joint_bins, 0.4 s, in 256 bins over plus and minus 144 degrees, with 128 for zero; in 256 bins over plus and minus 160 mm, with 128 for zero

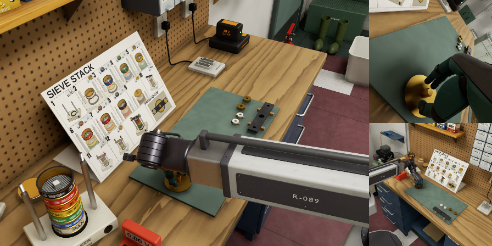R joints -13 81 58 -38 -88 88, 583 11 35, -14 -5 -99, 28 -96 1, 32, tips 15 24 122, 24 71 123, 6 71 123, -8 31 79, -18 32 71. Torso joints 700. Base. Camera 166 541 794, 46 -62 -64, -80 -60 0

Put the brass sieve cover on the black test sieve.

128 128 128 128 128 128 30 128 138 128 128 119 128 128 121 129 128 128 128 128 128 128 128 128 128 128
